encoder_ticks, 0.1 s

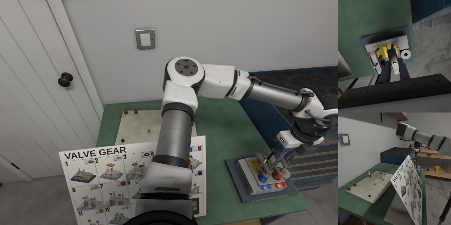R joints 9 106 97 103 -104 -79 -110, 489 -438 159, 1 -1 -100, 0 -100 1, 20. Torso joints 684. Base. Camera 251 -11 658, 71 -10 -70, -13 -99 0
2150,3254,3153,3225,870,1149,794,20,684,0,0,2048

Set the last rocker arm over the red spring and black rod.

2151,3253,3153,3224,870,1149,794,16,684,0,0,2048
